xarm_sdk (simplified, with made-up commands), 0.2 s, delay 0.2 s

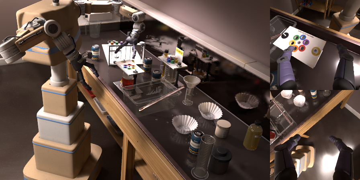R 415 -420 370, 54 17 -82, 3 -98 -18, 84, tips 0 -51 146, 0 50 146. L 377 261 228, -20 -74 -65, -96 28 -1, 126, tips 0 72 147, 0 -71 147. Base. Camera 885 -1582 1059, -19 84 -50, 96 26 7
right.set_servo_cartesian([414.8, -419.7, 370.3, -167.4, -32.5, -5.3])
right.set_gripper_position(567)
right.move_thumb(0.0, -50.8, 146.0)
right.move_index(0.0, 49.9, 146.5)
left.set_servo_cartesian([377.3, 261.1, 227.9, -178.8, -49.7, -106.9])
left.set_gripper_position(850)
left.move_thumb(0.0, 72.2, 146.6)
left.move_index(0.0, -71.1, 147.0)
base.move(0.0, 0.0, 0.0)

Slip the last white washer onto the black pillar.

right.set_servo_cartesian([414.5, -419.5, 370.5, -167.3, -32.5, -5.4])
right.set_gripper_position(569)
right.move_index(0.0, 50.1, 146.5)
left.set_servo_cartesian([379.1, 341.8, 228.4, -155.1, -41.4, -127.7])
left.set_gripper_position(626)
left.move_thumb(0.0, 56.5, 146.2)
left.move_index(0.0, -50.5, 147.0)
base.move(0.1, -0.1, 0.0)
